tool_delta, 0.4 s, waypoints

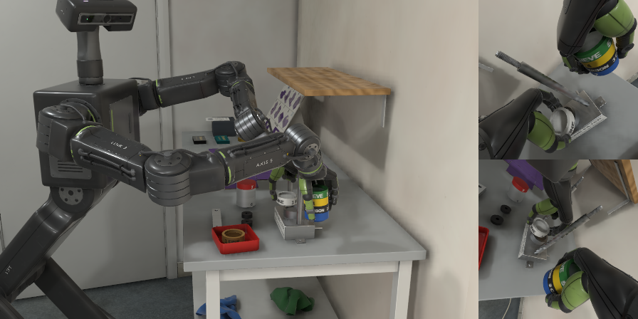R 183 450 1170, 14 99 -3, 36 -3 93, 50, tips 15 13 124, 20 77 125, 4 78 125, -13 72 122, -27 73 109. L 130 460 1306, -2 99 15, -99 0 -11, 51, tips 15 -13 124, 24 -79 126, 6 -79 126, -10 -42 56, -22 -42 51. Base. Camera 558, 0 27 96, 100 0 0

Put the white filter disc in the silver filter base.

R500500500500500500485t501523496i500486497m501491498r501499500l500500500 L501479508501500500486t501481497i499509499m500510498r500500500l501500501 B500500500
